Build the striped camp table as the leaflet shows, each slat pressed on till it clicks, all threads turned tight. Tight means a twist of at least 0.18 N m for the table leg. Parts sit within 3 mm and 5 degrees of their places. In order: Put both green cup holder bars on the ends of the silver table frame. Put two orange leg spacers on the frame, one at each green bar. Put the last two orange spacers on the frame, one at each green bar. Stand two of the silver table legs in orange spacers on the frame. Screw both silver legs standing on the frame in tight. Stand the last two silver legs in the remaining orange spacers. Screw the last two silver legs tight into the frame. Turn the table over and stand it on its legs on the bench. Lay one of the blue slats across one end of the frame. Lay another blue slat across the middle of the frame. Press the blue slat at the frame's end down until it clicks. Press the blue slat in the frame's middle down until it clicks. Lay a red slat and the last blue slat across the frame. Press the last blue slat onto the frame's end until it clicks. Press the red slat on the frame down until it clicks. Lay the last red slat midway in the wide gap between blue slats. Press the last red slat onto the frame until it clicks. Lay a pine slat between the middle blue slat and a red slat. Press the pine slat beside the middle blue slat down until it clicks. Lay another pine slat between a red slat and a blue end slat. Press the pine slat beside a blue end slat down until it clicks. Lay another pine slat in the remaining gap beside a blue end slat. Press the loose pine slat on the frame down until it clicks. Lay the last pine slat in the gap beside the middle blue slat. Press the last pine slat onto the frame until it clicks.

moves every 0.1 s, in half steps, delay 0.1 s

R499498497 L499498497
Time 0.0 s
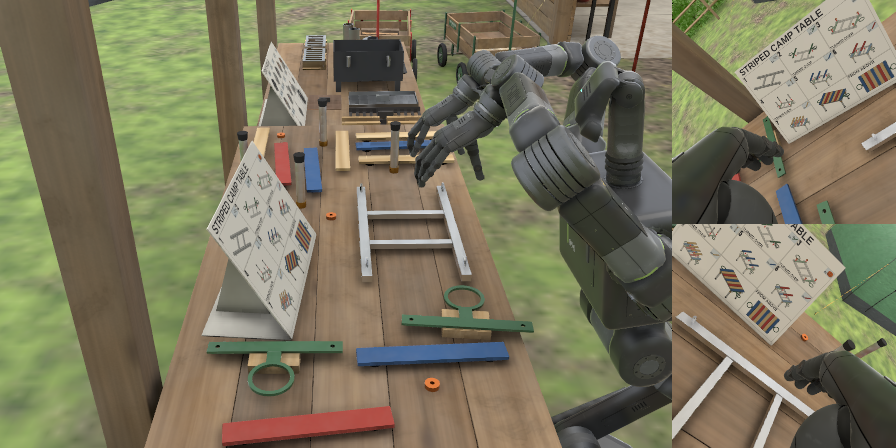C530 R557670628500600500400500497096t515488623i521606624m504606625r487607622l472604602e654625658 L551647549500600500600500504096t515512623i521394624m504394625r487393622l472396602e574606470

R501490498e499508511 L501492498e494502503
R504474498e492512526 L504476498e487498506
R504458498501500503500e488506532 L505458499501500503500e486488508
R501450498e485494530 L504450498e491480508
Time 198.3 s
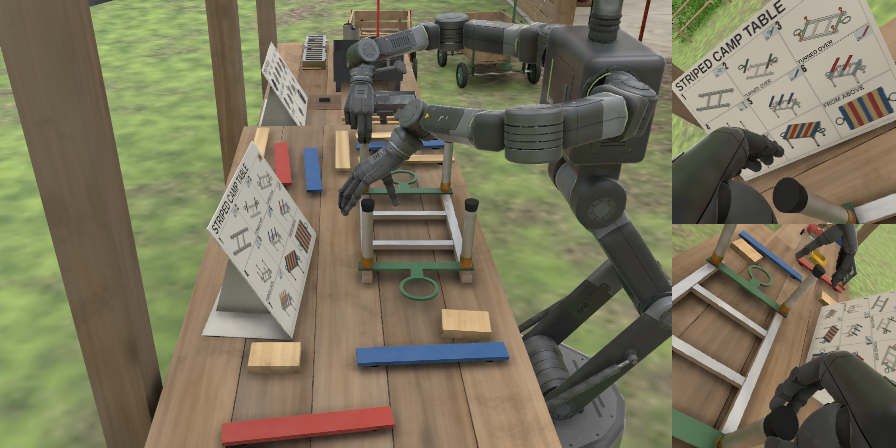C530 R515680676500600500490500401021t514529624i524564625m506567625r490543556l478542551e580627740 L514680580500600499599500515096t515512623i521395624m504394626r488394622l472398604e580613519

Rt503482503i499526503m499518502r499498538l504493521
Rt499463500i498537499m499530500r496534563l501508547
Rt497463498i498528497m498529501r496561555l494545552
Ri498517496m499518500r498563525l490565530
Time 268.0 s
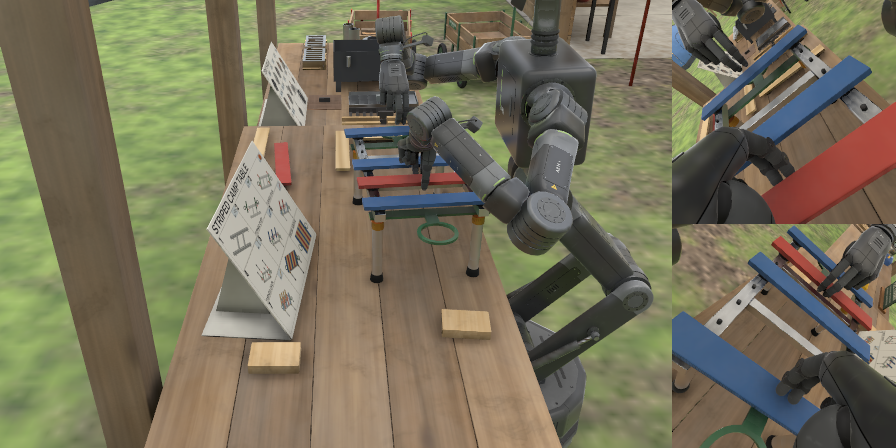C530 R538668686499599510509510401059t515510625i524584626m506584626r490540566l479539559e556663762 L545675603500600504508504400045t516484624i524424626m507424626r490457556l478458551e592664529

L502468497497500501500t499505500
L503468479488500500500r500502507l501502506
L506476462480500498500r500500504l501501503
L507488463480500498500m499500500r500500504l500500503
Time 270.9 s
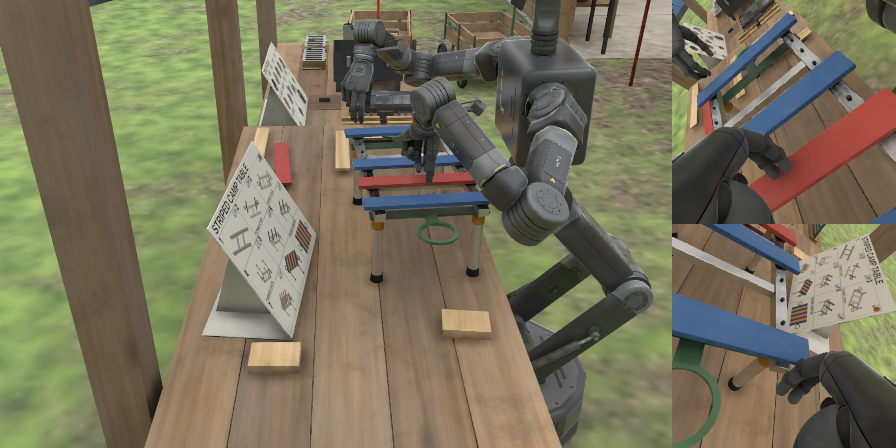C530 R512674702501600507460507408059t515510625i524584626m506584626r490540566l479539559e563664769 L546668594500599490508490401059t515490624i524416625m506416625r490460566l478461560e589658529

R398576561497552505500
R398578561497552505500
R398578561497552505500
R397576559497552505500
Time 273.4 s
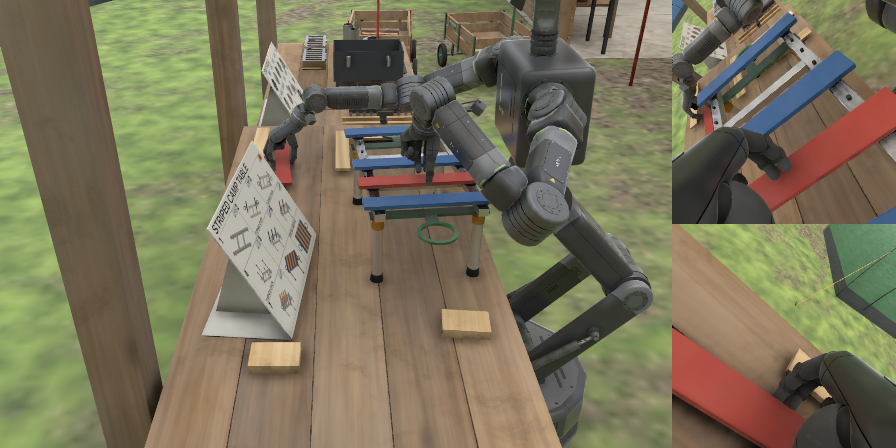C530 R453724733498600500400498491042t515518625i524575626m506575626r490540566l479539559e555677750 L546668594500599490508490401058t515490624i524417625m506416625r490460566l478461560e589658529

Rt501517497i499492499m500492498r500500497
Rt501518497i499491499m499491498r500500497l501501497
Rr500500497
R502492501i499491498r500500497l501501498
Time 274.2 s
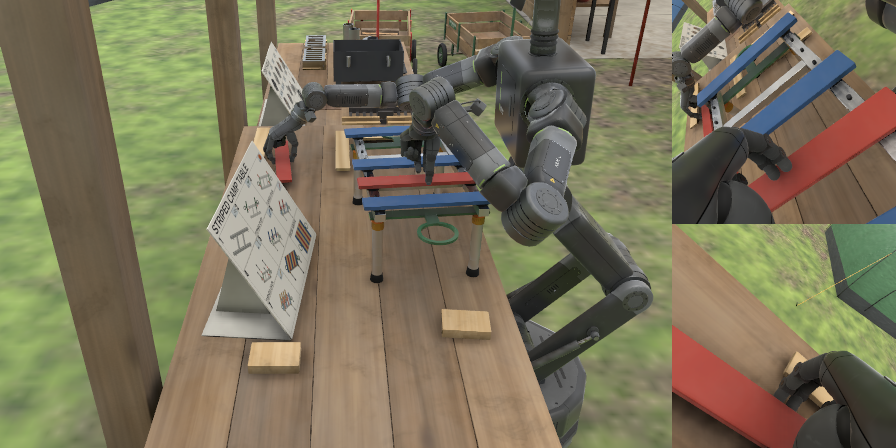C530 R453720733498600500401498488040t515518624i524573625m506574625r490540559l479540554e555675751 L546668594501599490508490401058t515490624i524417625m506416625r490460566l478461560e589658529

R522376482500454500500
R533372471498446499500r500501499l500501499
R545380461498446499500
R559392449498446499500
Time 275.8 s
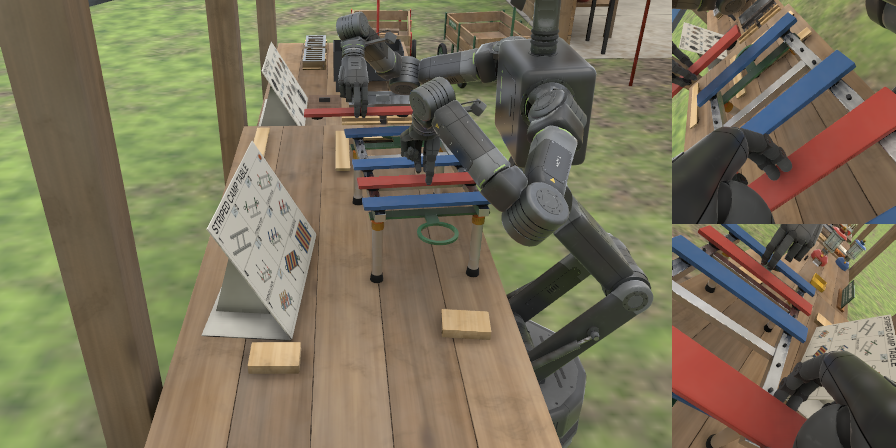C530 R515662678500600496503496400040t515518624i524573625m506573625r490542556l478542551e549663750 L546668594501599490508490401058t515490624i524417625m506416625r490460566l478461560e589658529

R599510407500496500500
R586526418500498500500
R567538435500500500500
R542536459
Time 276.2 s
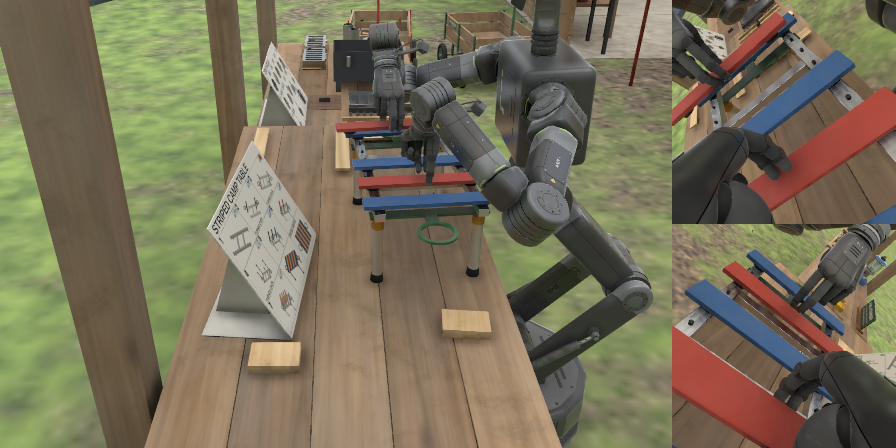C530 R535665658500600498508498400040t515518624i524573625m506573625r490542556l478542551e546666740 L546668594500599490508490401058t515490624i524417625m506416625r490460566l478461560e589658529

R522526482
R509514496
R503506499
R502502501
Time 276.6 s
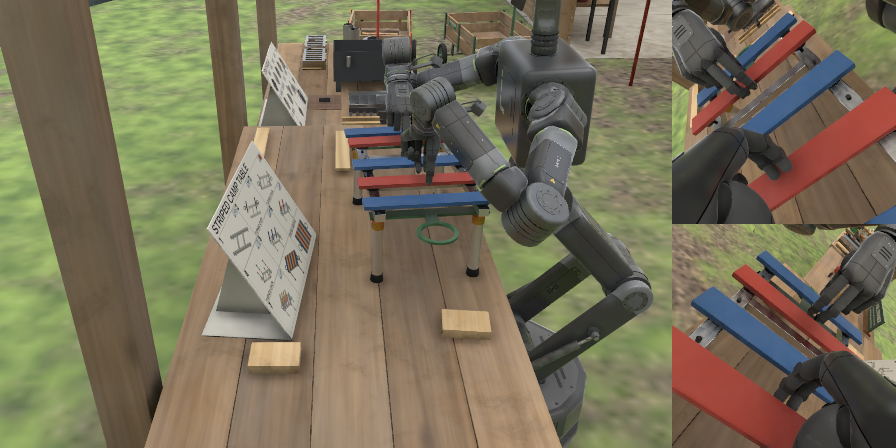C530 R541671652500600498508498400040t515518624i524573625m506573625r490542556l478542551e547670737 L546668594500599490508490401058t515490624i524417625m506416625r490460566l478461560e589658529

hold
hold
hold
R501498505496498502500
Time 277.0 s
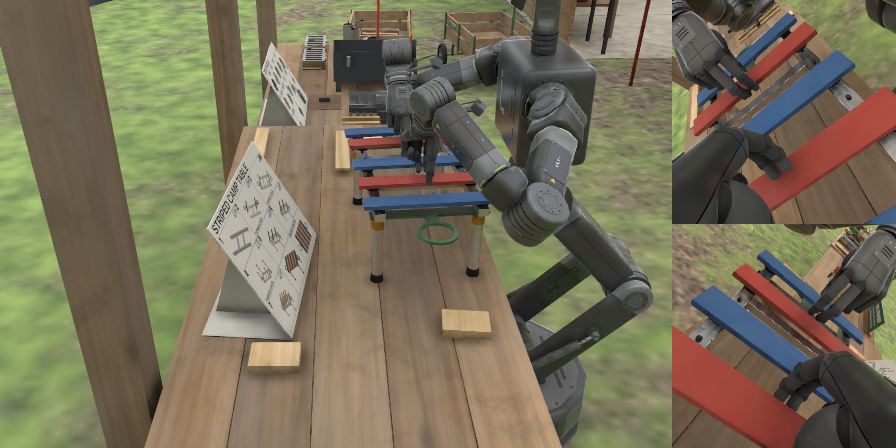C530 R541672652500600498508498400040t515518624i524573625m506573625r490542556l478542551e547671737 L546668594500599490508490401058t515490624i524417625m506416625r490460566l478461560e589658529

R503502506
R501504505
R501506503499500502500
R501506503
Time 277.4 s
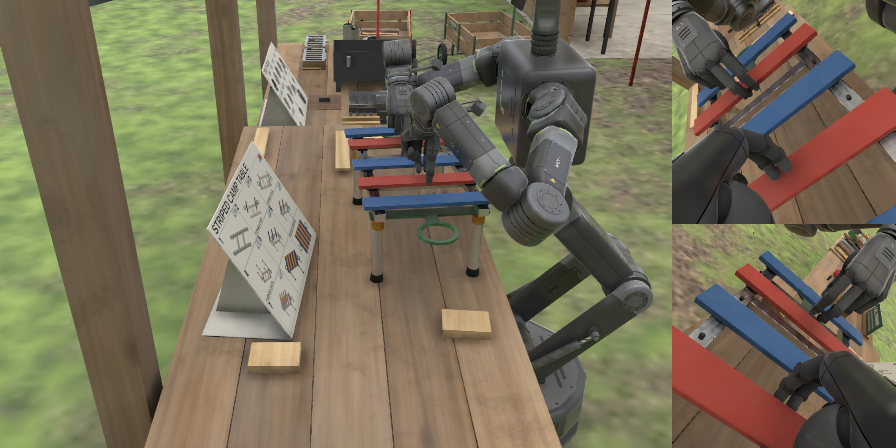C530 R541673652499600496509496400040t515518624i524573625m506573625r490542556l478542551e548672738 L546668594500599490508490401058t515490624i524417625m506416625r490460566l478461560e589658529

R503506502
hold
hold
hold
R501500503498500499500t500509499i500496500m500495499
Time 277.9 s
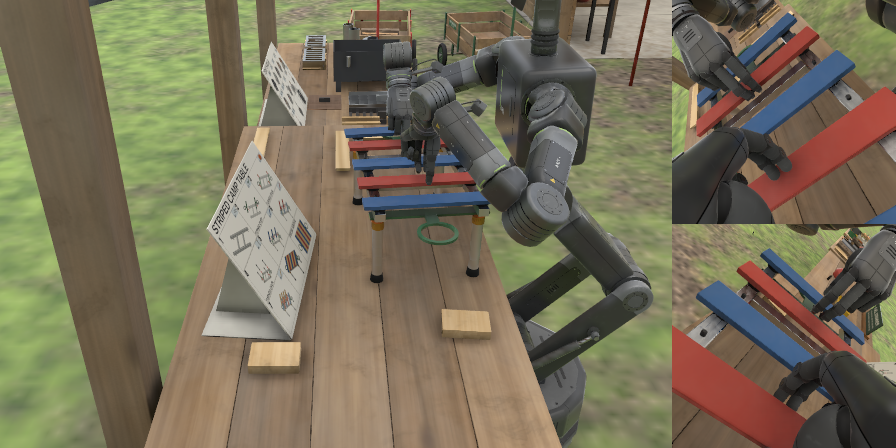C530 R541674652499600496509496400040t515518624i524573625m506573625r490542556l478542551e548673739 L546668594500599490508490401058t515490624i524417625m506416625r490460566l478461560e589658529

R501504503t501500500i500499500m500499500
Rt500499500i500501500m500501500
Rt500499500i500502500m500502500
Rt500499500i500502500m500502500
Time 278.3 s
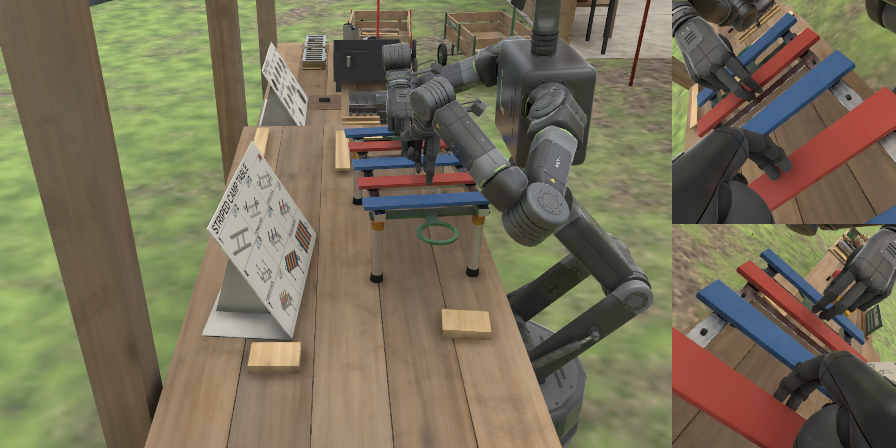C530 R541675652499600495509495400043t515516625i524575625m506575626r490542556l478542551e549674739 L546668594500599490508490401058t515490624i524417625m506416625r490460566l478461560e589658529

R501496503t500498500i500503500m500503500
R501484503501500498500t500493500i500507500m500508500r500500503l500498503
R500470507503500499500t500494500r500499504l500499503
R499468525512500500500i500505500r500497505l501498505
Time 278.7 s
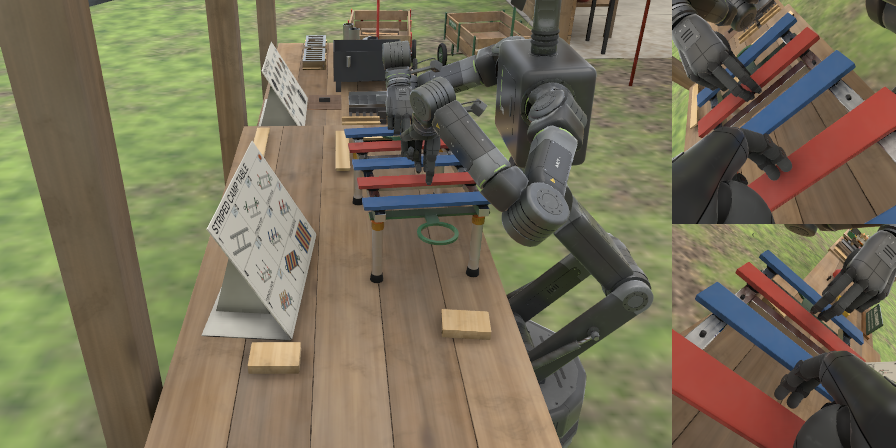C530 R541673653500600496509496400053t515512625i524580626m506581626r490542558l478541552e548673739 L546668594500599490508490401058t515490624i524417625m506416625r490460566l478461560e589658529

R498476540521500500500t500499500r500499505
R498488540518500501500r500499504l500500503
R499498530513500501500r500501503l500500503
R502502517r500500502l500500502
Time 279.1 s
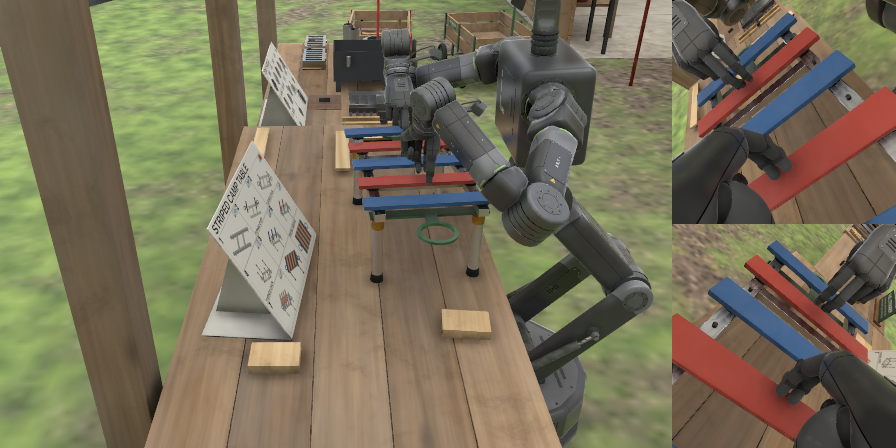C530 R540669660499600508509508401058t515510625i524583626m506584626r490540564l478540557e546666740 L546668594500599490508490401058t515490624i524417625m506416625r490460566l478461560e589658529

R500500507503500499500r500500502
Rl500500501
hold
R502500501l501499501
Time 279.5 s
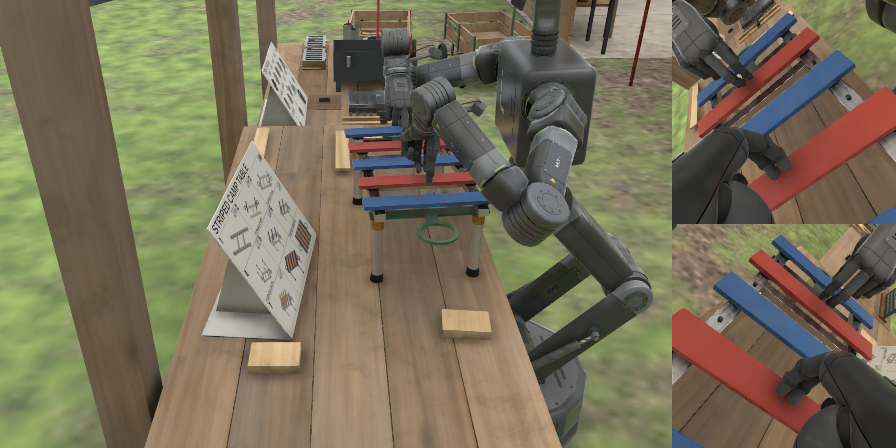C530 R540669661500599510509510401058t515510625i524583626m506584626r490540566l478540559e546665741 L546668594500599490508490401058t515490624i524417625m506416625r490460566l478461560e589658529

R502512501501500503500
R504524500
R503526502
R502532504
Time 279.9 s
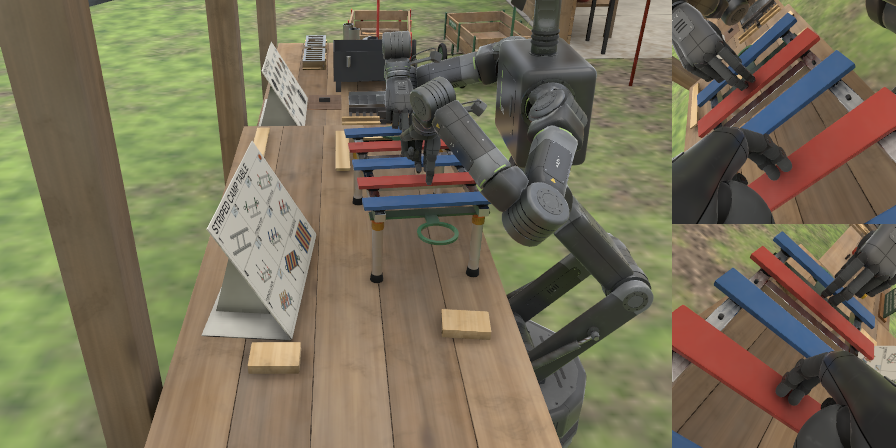C530 R540671661498600509508509401057t515510625i523582625m506582625r490540566l479539560e546666741 L546668594500599490508490401058t515490624i524417625m506416625r490460566l478461560e589658529

R501532505
R501530505m501503501
Ri501504501
R501526505m502505501
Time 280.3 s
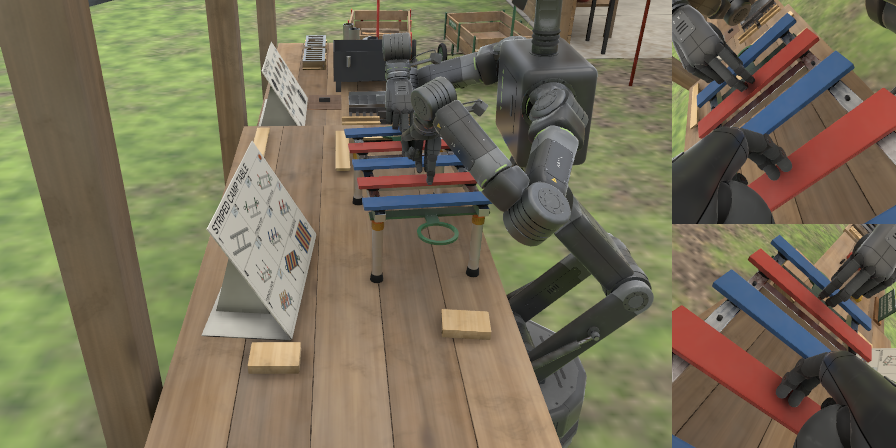C530 R540672660498600506508506401056t515510625i523580624m506581625r490540566l479539560e547668742 L546668594500599490508490401058t515490624i524417625m506416625r490460566l478461560e590658529

R501514505i501505501
R501496510510502499500i501506502
R496468528507514500500m501505501
R487444550503528502500
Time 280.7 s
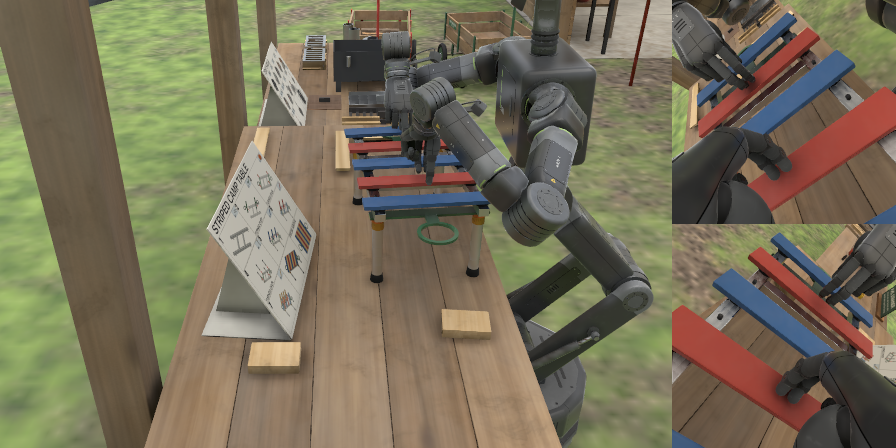C530 R540671662500600509506509401060t515510625i524586626m507585625r490540566l479539560e547667742 L546668594501599490508490401058t515490624i524417625m506416625r490460566l478461560e589658529

R473452584500544504500i499498499m499499500
R463476613497556505500i499497499m499497500
R456504625497562505500
R452522629498564503500i500499500
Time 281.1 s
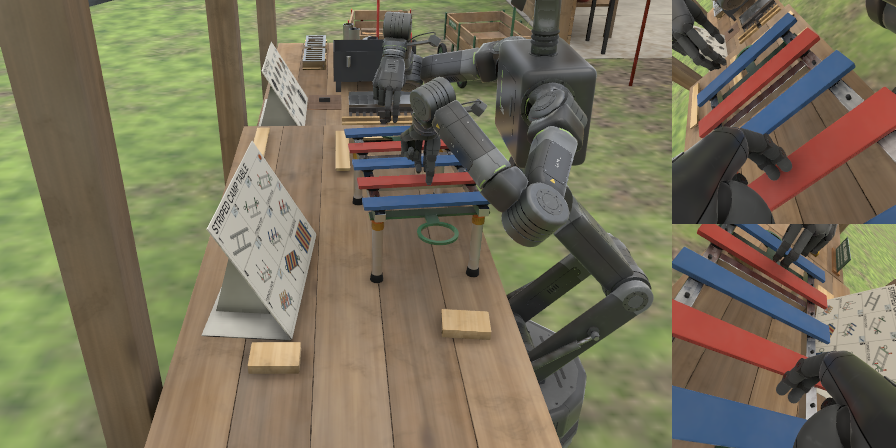C530 R533663681500600508471507405059t515510625i524584625m506584626r490540566l479539560e552662756 L546668594500599490508490401058t515490624i524417625m506416625r490460566l478461560e589658529

R451536622496560502500
R449544621495560504500
R450552616497560505500
R451560615498560503500
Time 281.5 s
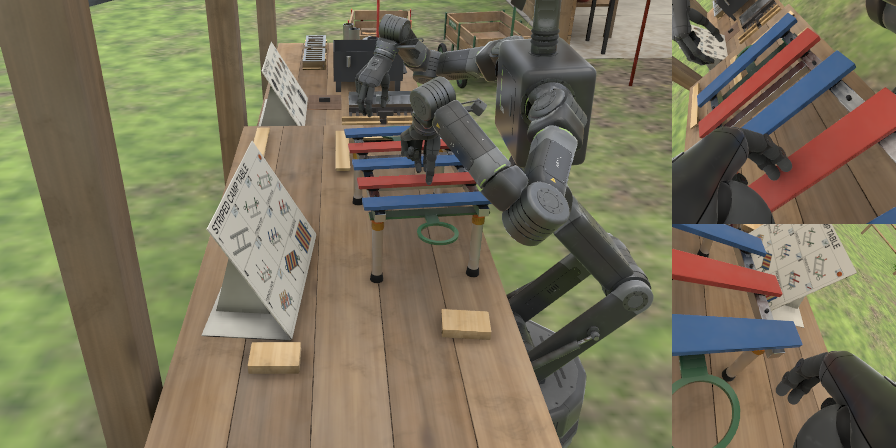C530 R522671708500600504431503428059t515510625i524583626m506584626r490540566l479539560e571665776 L546668594500599490508490401058t515490624i524417625m506416625r490460566l478461560e590658529

R450566612498558503500
R452570608497558505500
R455576603497558505500
R455584599498556503500
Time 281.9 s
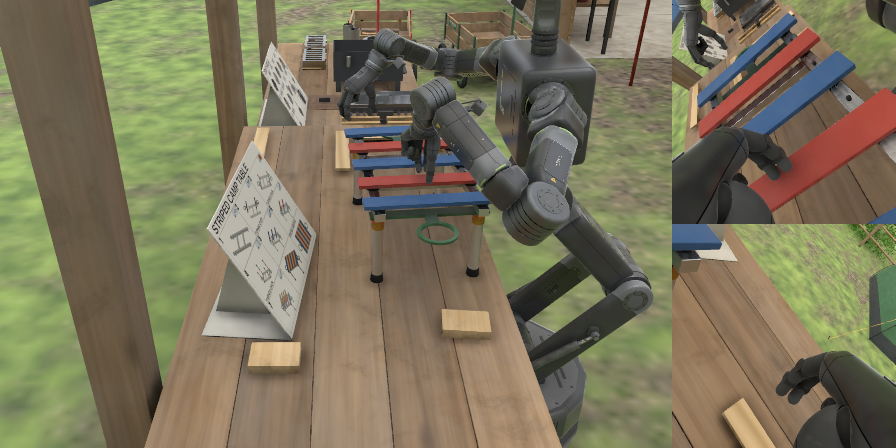C530 R511686732499600502406500465059t515510625i524583626m506584626r490540566l479539560e589665786 L546668594500599490508490401058t515490624i524417625m506416625r490460566l478461560e590658529

R458594593498550503500
R463598585498540503500
R472600569499524502500
R480596551499510502500
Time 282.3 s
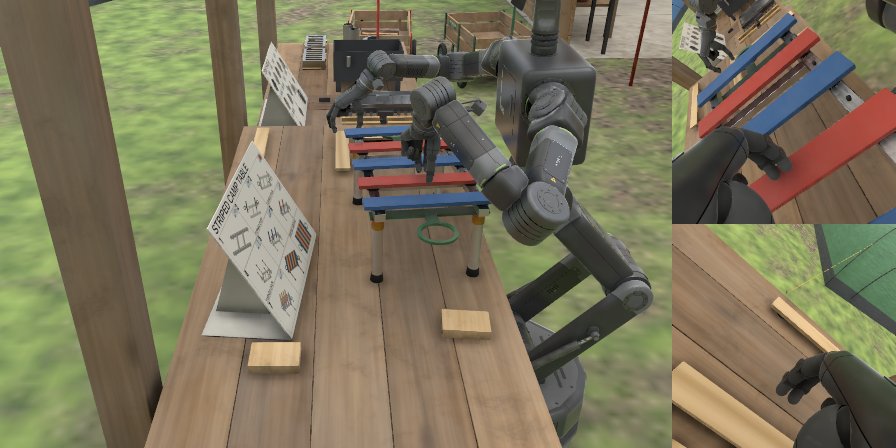C530 R503706752498600501400498497059t515510625i524583626m506584626r490540566l479539560e597668788 L546668594500599490508490401058t515490624i524417625m506416625r490460566l478461560e590658529

R489570528
R494540510
R496518502
R500508500
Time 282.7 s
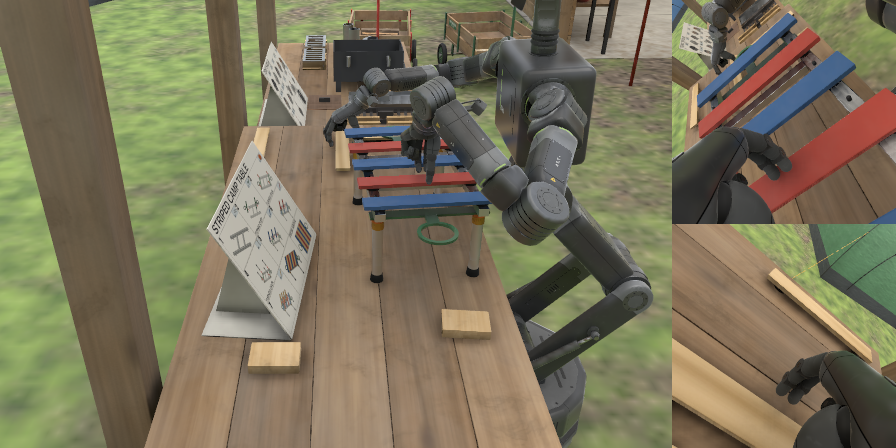C530 R501719757497600500400497500059t515510625i524583626m506584626r490540566l479539560e599672787 L546668594500599490508490401058t515490624i524417625m506416625r490460566l478461560e589658529

hold
R501500498
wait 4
R499498497
hold
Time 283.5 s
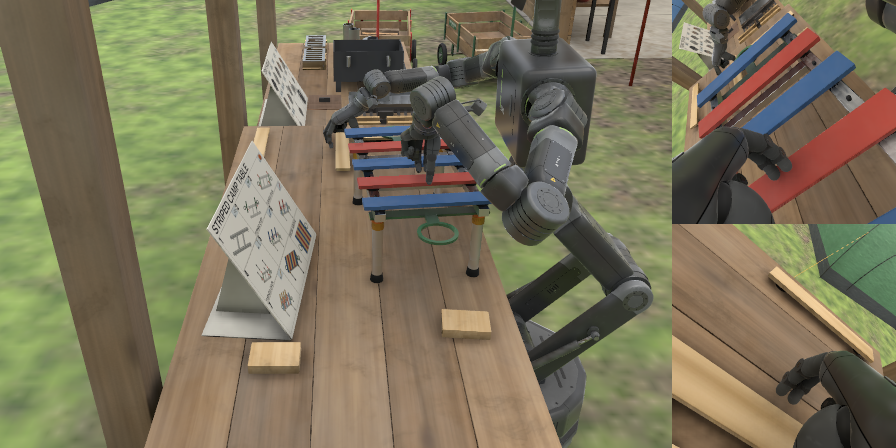C530 R501720757497600500400497500059t515510625i524583626m506584626r490540566l479539560e599673787 L546668594500599490508490401058t515490624i524417625m506416625r490460566l478461560e589658529

hold
hold
R500514500501502498500t500505500i500495500m500494500
R500526500499502497500t500510500i500489500m500488500
R501522498t500511500i500488500m500487500
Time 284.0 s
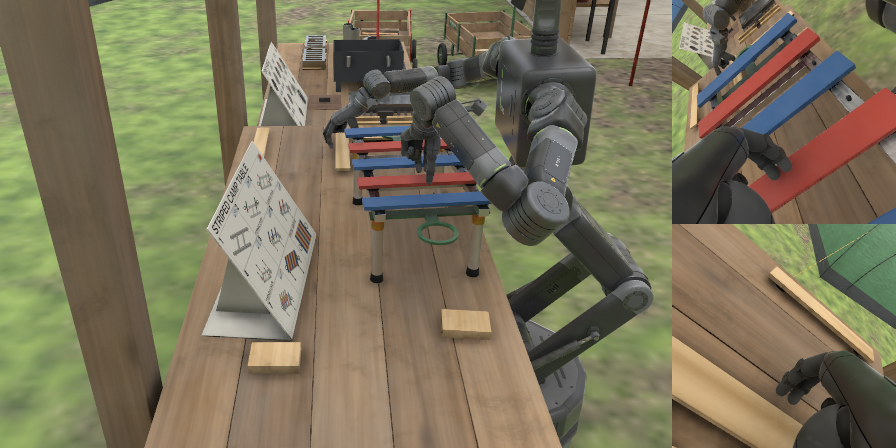C530 R500721757498600500400498500056t515511625i524582626m506582626r490540566l479539560e599674787 L546668594500599490508490401058t515490624i524417625m506416625r490460566l478461560e589658529

Rt500511500i500493500m500494500
Rt500500499i500499499m500499499
Rt501507498i499497499m500496498r500500499l500500499
Rt501513497i499493498m500492497r500500497l500500497
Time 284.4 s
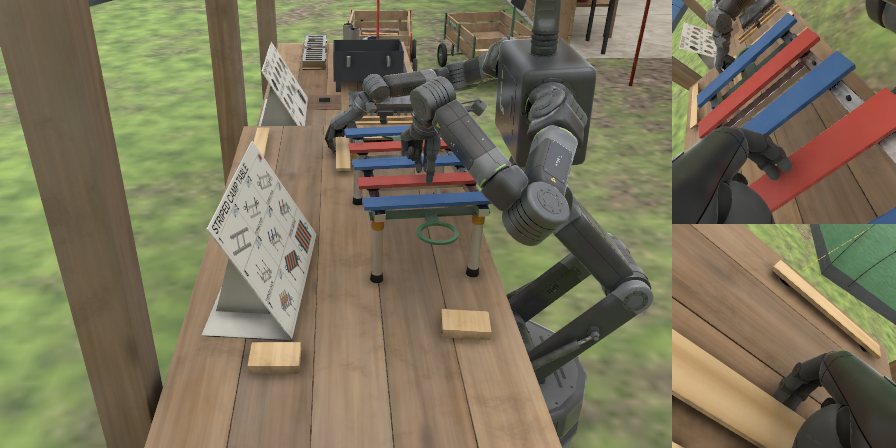C530 R500724757498600500400498501042t515517625i524574626m506574626r490540566l479539560e599675786 L546668594500599490508490401058t515490624i524417625m506416625r490460566l478461560e589658529

Rt502518497i499492499m500491498
Rr500500497l501500497
Ri499492499m499491498r500500497l501501497
R500492500t501517497
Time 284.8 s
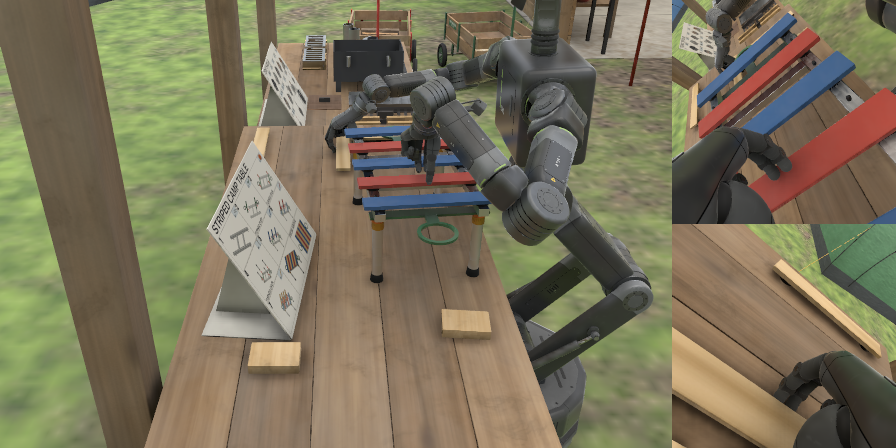C530 R500724757498600500400498501040t515518624i523573625m507573625r491540563l479539556e599675786 L546668594500599490508490401058t515490624i524417625m506416625r490460566l478461560e589658529

R500482500r499500497l500500498 L500498500
R500458500500496500500r499500497l500500498 L500494500
R500432496500492500500 L501492498
R500402488499484502500 L502488497
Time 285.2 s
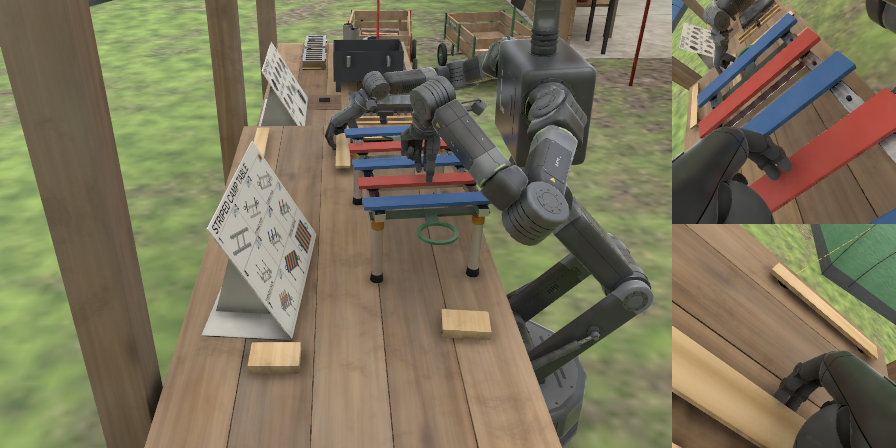C530 R501720757499600500400499499040t515518624i523573625m506573625r490540559l479540553e599673787 L546667594500599490508490401058t515490624i524417625m506416625r490460566l478461560e589658529

R503384483500474500500r500501498l500501499 L501484494
R505374471498466499500 L500482493
R507380456496464500500 L501482491
R513386436496462500500t500517497r500502499l500501499 L501484487
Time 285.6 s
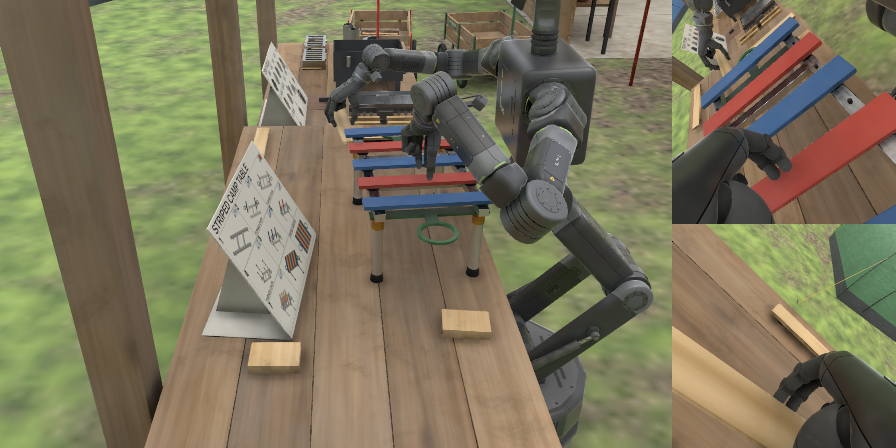C530 R501697753499600499402498482040t515518624i523573625m506573625r490541557l479541552e596665789 L546664593500599490508490401058t515490624i524417625m506416625r490460566l478461560e588657529

R521400420496460500500 L501488482
R529416406496458500500 L501492478
R535432395496460500500 L501494475
R539448388495462501500 L500494477
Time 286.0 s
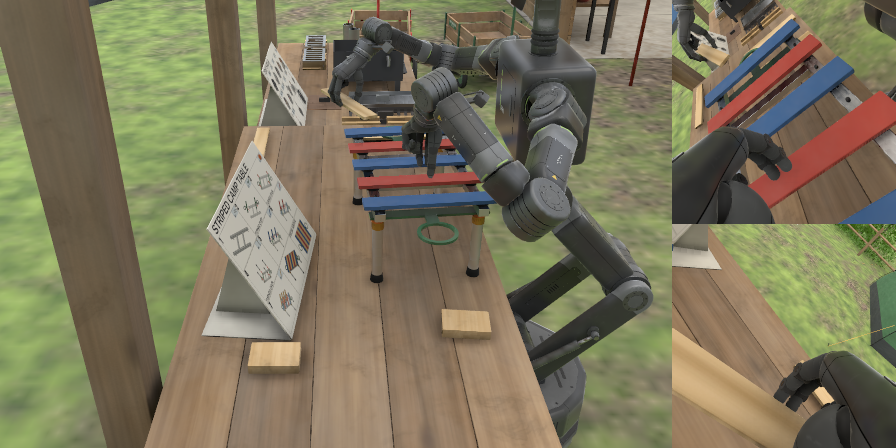C530 R505676737499600496411497454040t514518624i523573625m506573625r490542556l478542551e586663786 L546662590500599490508490401058t515490624i524417625m506416625r490460566l478461560e590656528

R543460384495462501500 L501496478
R547470382497462501500 L501498478
R549474378497460501500 L501500478
R548478380497460501500 L501500478
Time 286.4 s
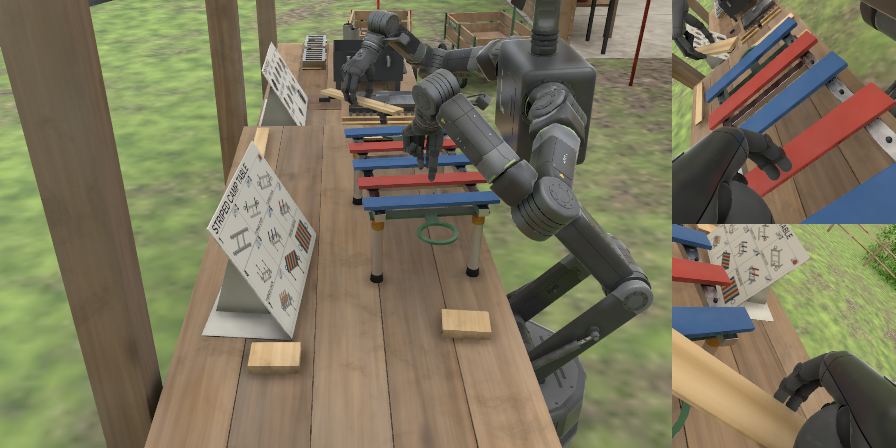C530 R515666711500600493429495430040t514518624i523573625m506573625r490542556l478542551e574664779 L546661585500599490508490401058t515490624i524417625m506416625r490460566l478461560e593654527

R548482380499460502500 L501500478
R549486378501462503500 L500500479
R551488379501462503500 L500500479
R548488380501462503500 L500500479
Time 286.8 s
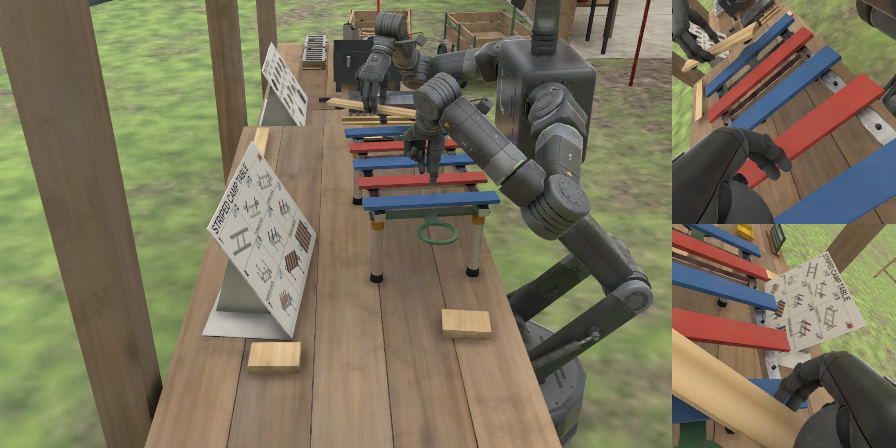C530 R525663685500600493452494412040t514518624i523573625m506573625r490542556l478542551e559665765 L546662580500599490508490401058t515490624i524417625m506416625r490460566l478461560e597652525

R549492378502460501500 L500500479
R545498381502460501500 L502502480
R544506382503460502500 L502500480
R536522401503464502500 L503500483
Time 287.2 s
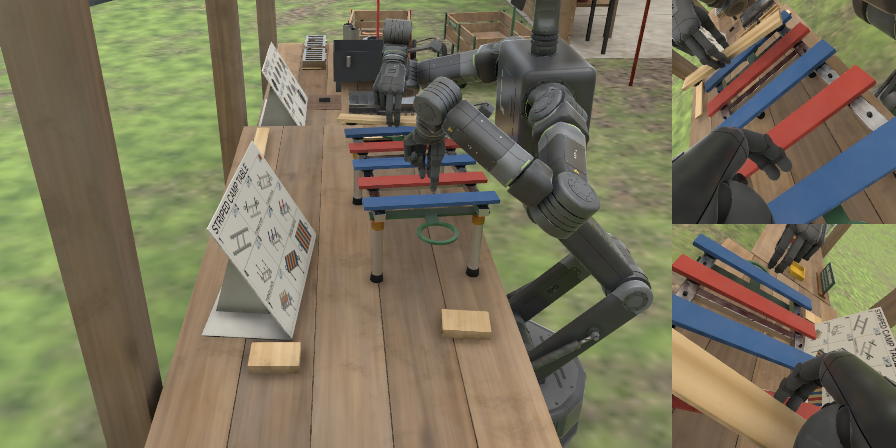C530 R535662658501600495481496402040t514518624i523573625m506573625r490542556l478542551e546663744 L546662575500599490508490401058t515490624i524417625m506416625r490460566l478461560e601650524

R527538421502466501500 L501500489
R514536455500474500500 L500498496
R507524483499486502500 L500496500
R502514497499494502500
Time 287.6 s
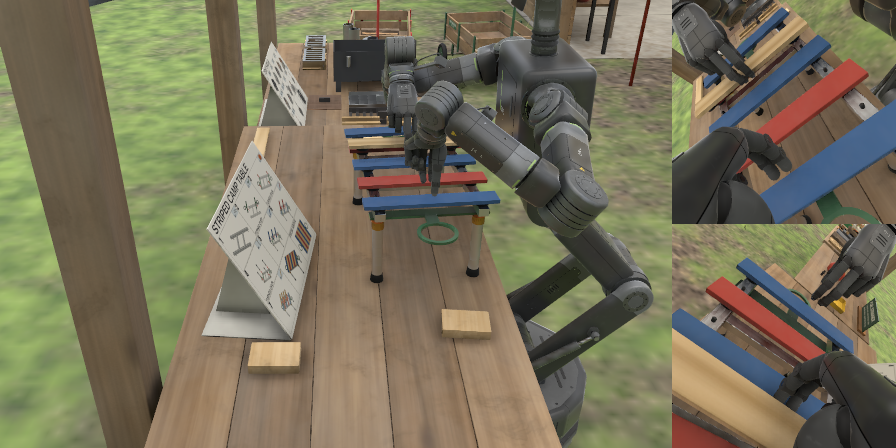C530 R541668640501600499505499400040t514518624i523573625m506573625r490542556l478542551e542665728 L546663571500599490508490401058t515490624i524417625m506416625r490460566l478461560e604649523

R502506501
R502500501498500499500 L502498501
hold
hold
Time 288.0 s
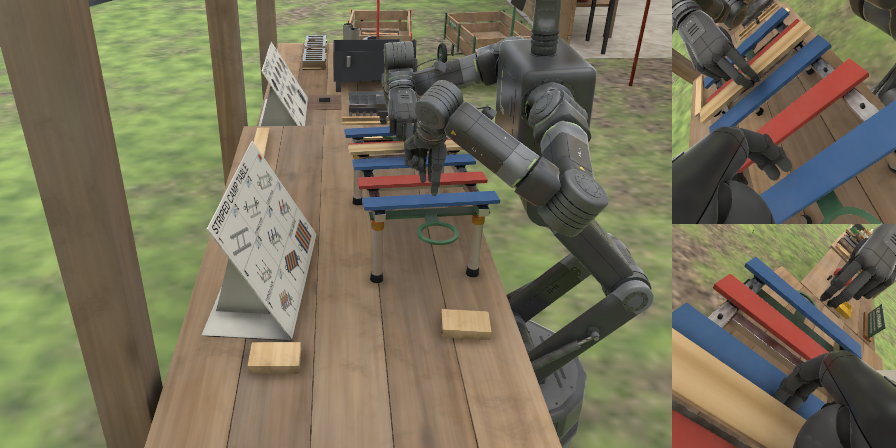C530 R541671640500600498508498400040t514518624i523573625m506573625r490542556l478542551e543666728 L546663572500599490508490401058t515490624i524417625m506416625r490460566l478461560e604649523

hold
R501498503
hold
R501498505
L502496504
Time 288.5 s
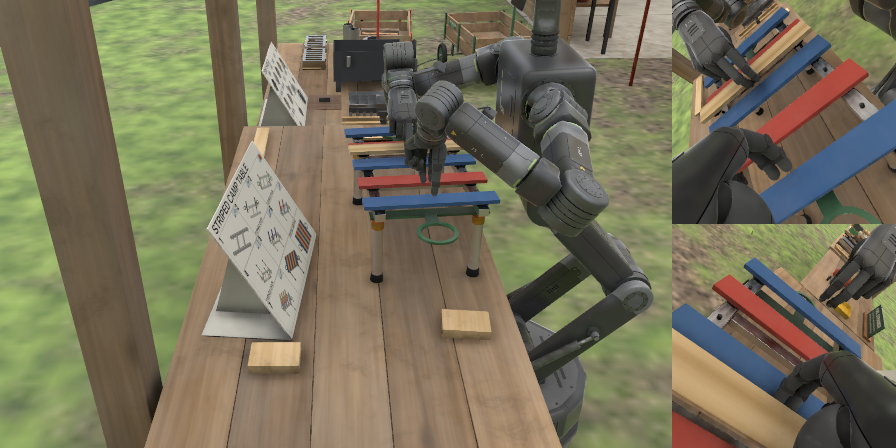C530 R541671639501600498508498400040t514518624i523573625m506573625r490542556l478542551e543666728 L546663571500599490508490401058t515490624i524417625m506416625r490460566l478461560e604649523

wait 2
L501498503
hold
R506502501
R511508501
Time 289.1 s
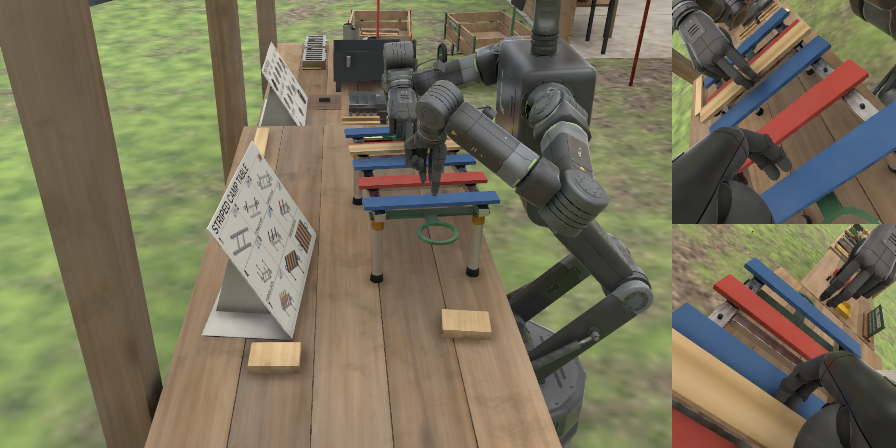C530 R541671640501600498508498400040t514518624i523573625m506573625r490542556l478542551e543667728 L546663572500599490508490401058t515490624i524417625m506416625r490460566l478461560e604649523

hold
hold
hold
R502500501499498502500t501513498i500494499m500493498
Rt500504500i500498500m500498500
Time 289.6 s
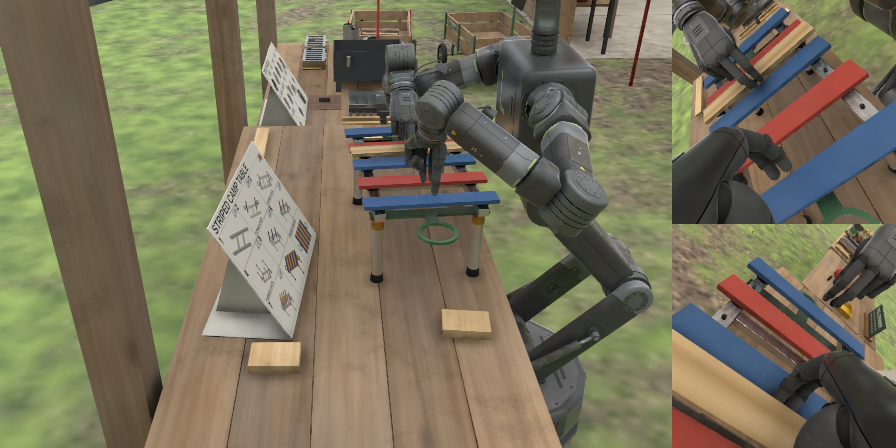C530 R542672640501600498508498400040t514518624i523573625m506573625r490542556l478542551e543667729 L546663572500599490508490401058t515490624i524417625m506416625r490460566l478461560e604649523

Rt500499500i500501500m500501500
Rt500499500i500501500m500501500
Rt500498500i500502500m500502500
R500498504t500497500i500502500m500502500
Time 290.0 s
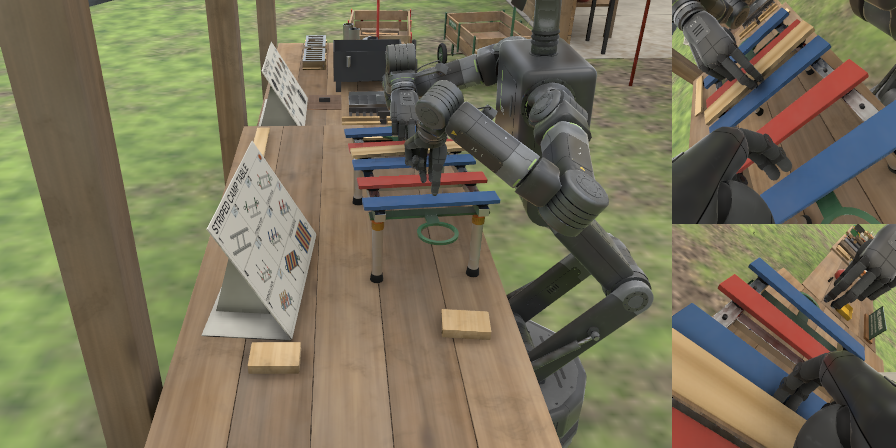C530 R543672640500600498509498400043t514517624i523575626m506575626r490542556l478542551e543667728 L546663572500599490508490401058t515490624i524417625m506416625r490460566l478461560e604649523

R500492504t500494500i500506500m500507500r500499501l500499501
R499484509502500501500t501491500i500508500m500508499r500497503l501498503
R499482525509500501500t501495500i500506500r500499506l501498505
R498486540517500503500t501499500r500499505
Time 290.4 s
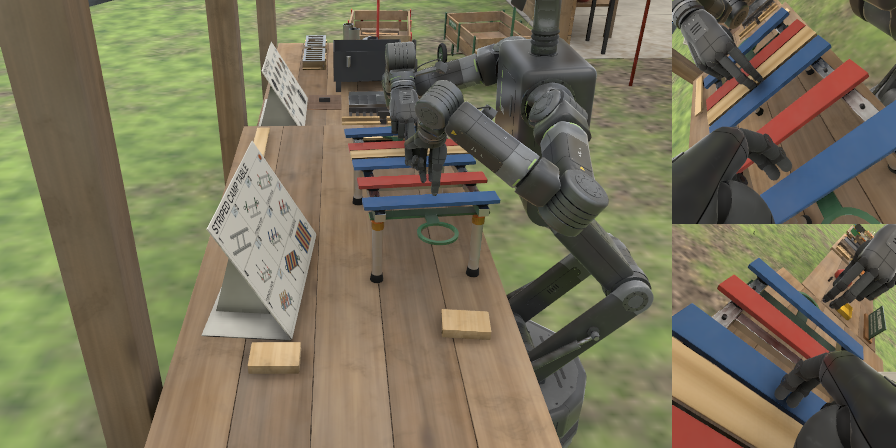C530 R542670640500600498509498400054t514511624i523580626m506581626r490541558l478540552e543666729 L546663572500599490508490401058t515490624i524417625m506416625r490460566l478461560e604649523

R495496541517500503500
R498502531512500500500r500500502l500500502
R500502516507500500500r500500502
Rr500500502l500500502
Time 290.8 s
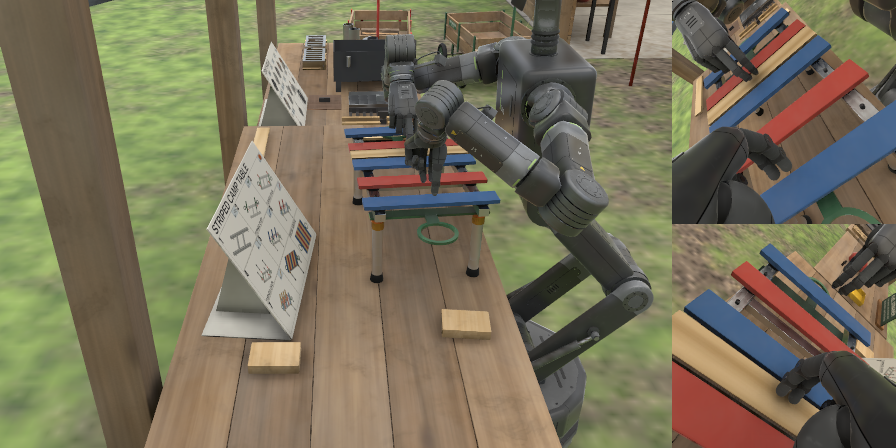C530 R541669648499600509509509401058t515510624i523583626m506584625r490540563l479539556e542662732 L546663572500599490508490401058t515490624i524417625m506416625r490460566l478461560e604649523

R502498501m500499500r500500502l500500502
Rr500500502
R501500503
R501508503
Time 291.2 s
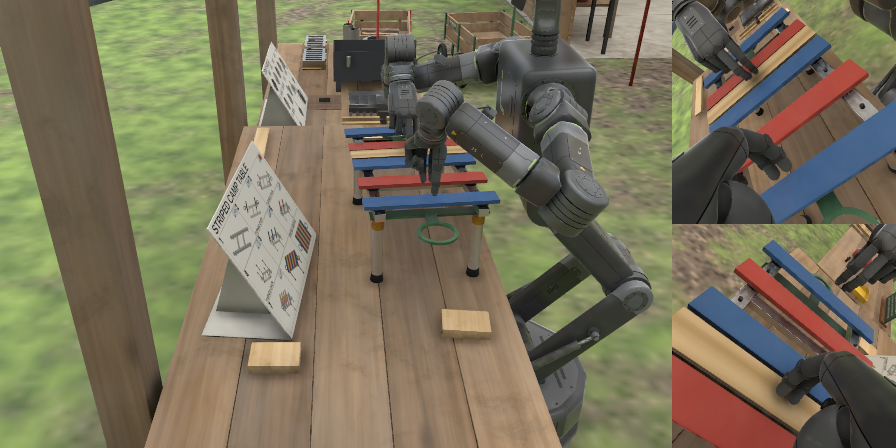C530 R541670649499599511509511401058t515510624i523583626m506583625r490540566l478539559e542662731 L546663572500599490508490401058t515490624i524417625m506416625r490460566l478461560e604649523

R502520504498502499500
R502526504
R501530503
R500530504
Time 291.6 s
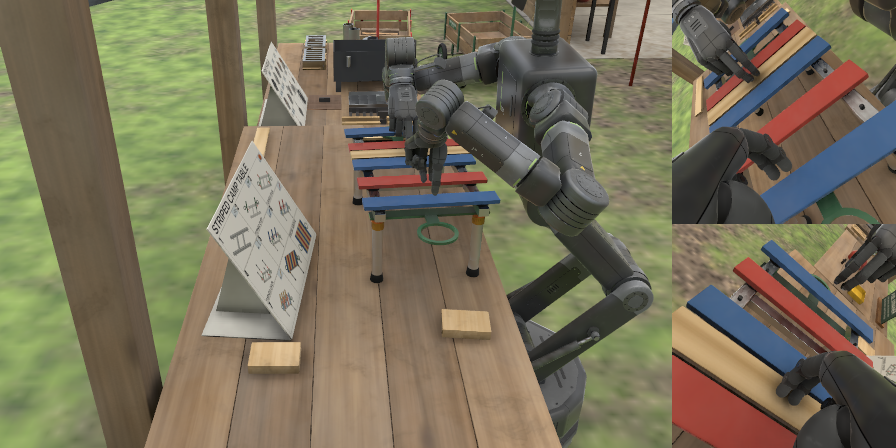C530 R542672648499600507508508401057t515510624i523582625m506582625r490540566l478539559e543664733 L546662572500599490508490401058t515490624i524417625m506416625r490460566l478461560e604649523

Ri501503501m501503501
Ri501504501
R500526507
R500512507i501505501m500504501
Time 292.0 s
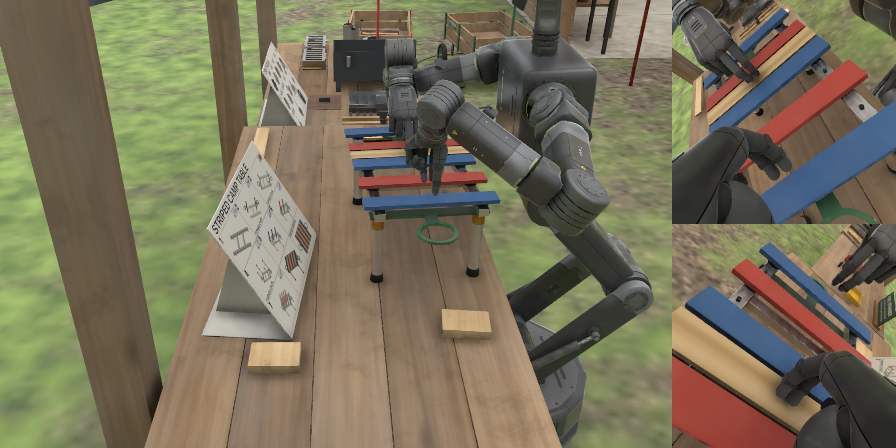C530 R541672648499600506508506400056t515510624i524581625m506581624r490540566l478539559e543665733 L546663572500599490508490401058t515490624i524417625m506416625r490460566l478461560e604649523

R501496510m500505501
R503468527i501504501m500504501
R507442552503500502500m500502501
R511444589499502502500i500499500m500498500
